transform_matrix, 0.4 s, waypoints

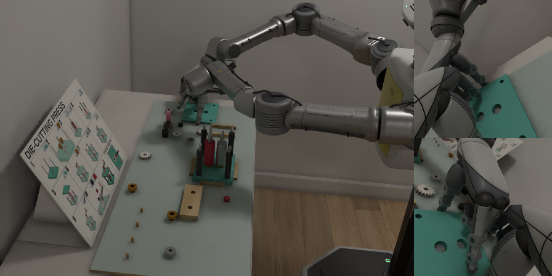R 741 -288 30, 10 15 -98, 70 70 18, 75, tips 8 -13 132, 16 109 135, 7 47 80, -11 44 72. L 706 -241 30, 1 -17 -99, -14 98 -17, 79, tips 8 17 130, 16 -109 135, 6 -47 80, -11 -44 71. Base. Camera 561 1493 958, 6 -86 -51, -99 -10 5
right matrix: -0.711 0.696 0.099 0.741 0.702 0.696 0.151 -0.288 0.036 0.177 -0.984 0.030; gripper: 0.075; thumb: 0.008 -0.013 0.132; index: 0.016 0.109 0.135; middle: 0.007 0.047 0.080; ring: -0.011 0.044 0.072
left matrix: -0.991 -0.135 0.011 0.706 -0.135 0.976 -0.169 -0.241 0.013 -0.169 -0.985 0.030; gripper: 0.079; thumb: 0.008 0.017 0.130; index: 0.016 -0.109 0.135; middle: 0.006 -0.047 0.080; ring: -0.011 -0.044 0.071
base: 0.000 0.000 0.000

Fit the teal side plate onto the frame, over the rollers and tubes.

right matrix: -0.700 0.707 0.101 0.741 0.713 0.684 0.152 -0.284 0.038 0.179 -0.983 0.037; gripper: 0.061; thumb: 0.010 -0.001 0.134; index: 0.016 0.108 0.135; middle: 0.007 0.047 0.081
left matrix: -0.990 -0.143 0.015 0.706 -0.143 0.969 -0.201 -0.244 0.014 -0.202 -0.979 0.036; gripper: 0.061; thumb: 0.011 -0.004 0.136; index: 0.016 -0.108 0.135; ring: -0.011 -0.044 0.070
